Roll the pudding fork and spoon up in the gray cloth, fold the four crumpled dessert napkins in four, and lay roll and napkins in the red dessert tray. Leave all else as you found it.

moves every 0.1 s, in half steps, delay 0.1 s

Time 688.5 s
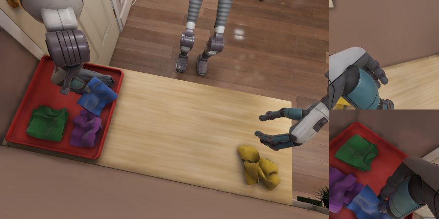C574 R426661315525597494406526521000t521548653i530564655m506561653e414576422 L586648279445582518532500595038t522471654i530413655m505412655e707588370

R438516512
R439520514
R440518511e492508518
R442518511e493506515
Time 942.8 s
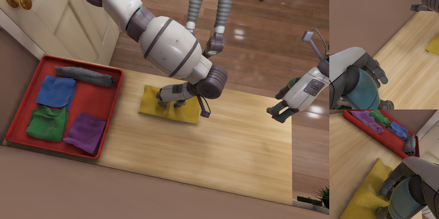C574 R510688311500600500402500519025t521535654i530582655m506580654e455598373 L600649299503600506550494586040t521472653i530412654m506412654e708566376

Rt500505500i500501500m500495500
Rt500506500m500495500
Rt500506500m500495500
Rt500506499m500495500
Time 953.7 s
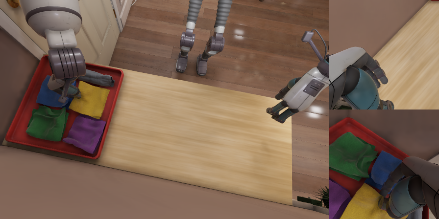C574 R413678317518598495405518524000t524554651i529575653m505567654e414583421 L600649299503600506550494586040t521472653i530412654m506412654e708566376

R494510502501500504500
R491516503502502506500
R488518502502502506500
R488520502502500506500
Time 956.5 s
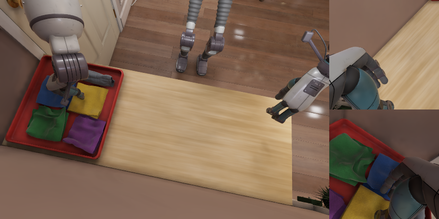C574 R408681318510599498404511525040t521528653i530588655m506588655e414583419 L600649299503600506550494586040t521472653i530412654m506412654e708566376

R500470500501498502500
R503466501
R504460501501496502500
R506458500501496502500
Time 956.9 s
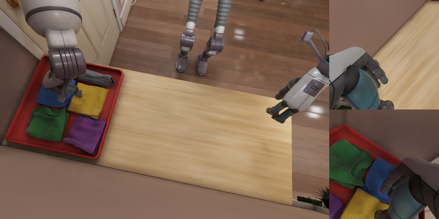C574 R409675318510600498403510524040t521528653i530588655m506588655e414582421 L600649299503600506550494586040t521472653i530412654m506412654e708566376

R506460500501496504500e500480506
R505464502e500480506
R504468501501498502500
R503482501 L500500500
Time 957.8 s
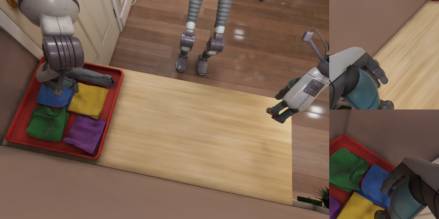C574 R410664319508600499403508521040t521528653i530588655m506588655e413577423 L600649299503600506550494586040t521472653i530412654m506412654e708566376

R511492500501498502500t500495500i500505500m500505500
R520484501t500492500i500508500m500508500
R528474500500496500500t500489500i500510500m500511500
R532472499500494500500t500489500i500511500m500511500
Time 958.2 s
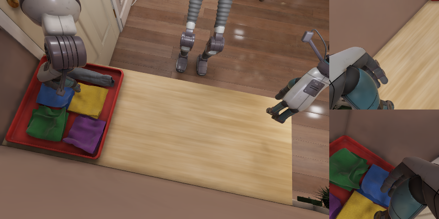C574 R412663319507600499402507520048t521524653i530593655m506592655e414577423 L600649299503600506550494586040t521472653i530412654m506412654e708566376

R538468499501494502500
R540466500501494502500e505482496
R542464499501494502500e506476498
R543466501500494500500
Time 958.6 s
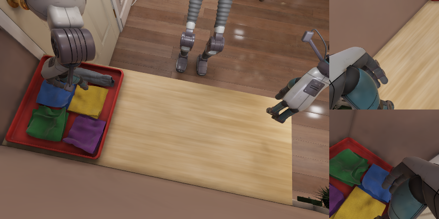C574 R420655319506600499401506516069t521513653i530603655m506603655e414573423 L600649299503600506550494586040t521472653i530412654m506412654e708566376

R543470501500492500500
R543474501501492502500t500499500
R546476502501492502500t500496500i500504500m500504500
R550478503501492502500t500492500i500507500m500508500
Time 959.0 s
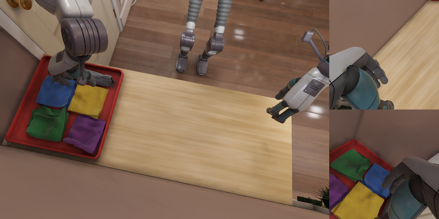C574 R428650319505600499401505511069t521513653i530603655m506603655e415571422 L600649299503600506550494586040t521472653i530412654m506412654e708566376

R553480504501490502500t500490500i500509500m500510500e506486493
R558480507501488502500t500493500e508480493
R560480508501486502500e507480495
R563482509501486502500e509484490
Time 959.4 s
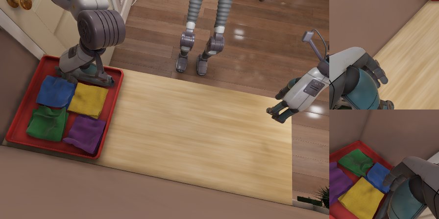C574 R440645320503600500400503503089t521503653i530612655m505613655e417567420 L600649299503600506550494586040t521472653i530412654m506412654e708566376

R563482509501486502500
R561482510501486502500
R558484508503486501500
R556486507502488499500
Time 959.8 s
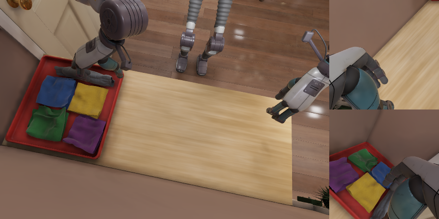C574 R451642322501600500400501494090t521503653i530613655m505613655e418566419 L600649299503600506550494586040t521472653i530412654m506412654e708566376

R551488507500488500500e512484487
R543490508501490502500
R536490506501492502500
R529490504500494500500
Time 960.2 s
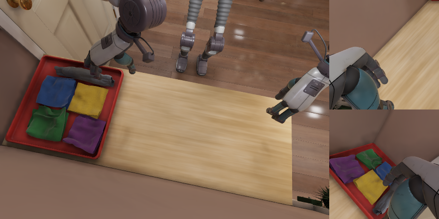C574 R461640323500600500401500486090t521503653i530613655m505613655e420563416 L600649299503600506550494586040t521472653i530412654m506412654e708566376

R516496503
R504498501500498500500
hold
hold
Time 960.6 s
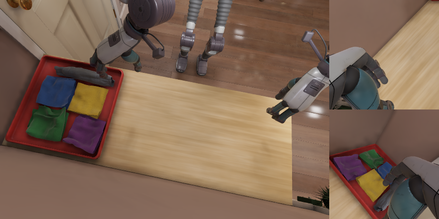C574 R465638324499600500401499483090t521503653i530613655m505613655e421562415 L600649299503600506550494586040t521472653i530412654m506412654e708566376

hold
hold
hold
hold
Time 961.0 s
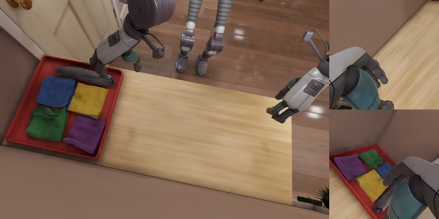C574 R465638324499600500401499483090t521503653i530613655m505613655e421562415 L600649299503600506550494586040t521472653i530412654m506412654e708566376

hold
hold
hold
hold
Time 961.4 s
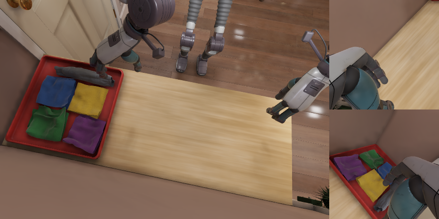C574 R465638324499600500401499483090t521503653i530613655m505613655e421562415 L600649299503600506550494586040t521472653i530412654m506412654e708566376

done
